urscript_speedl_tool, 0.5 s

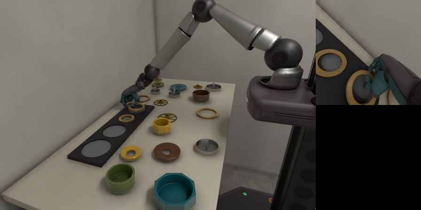R -172 467 979, -9 100 2, -98 -9 20, 1, tips 18 34 106, 19 56 108, 7 45 62, -10 42 56, -22 42 51. Base. Camera 490, -2 42 91, 100 5 0

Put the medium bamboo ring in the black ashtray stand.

speedl(in_tool([-0.006, -0.001, 0.009, 0.00, 0.00, 0.00]), a=5)
rq_move(255)
set_thumb([0.000, 0.000, 0.000])
set_index([0.000, 0.000, 0.000])
set_middle([0.000, 0.000, 0.000])
set_ring([0.000, 0.000, 0.000])
set_little([0.000, 0.000, 0.000])
set_base([0.000, 0.000, 0.000])
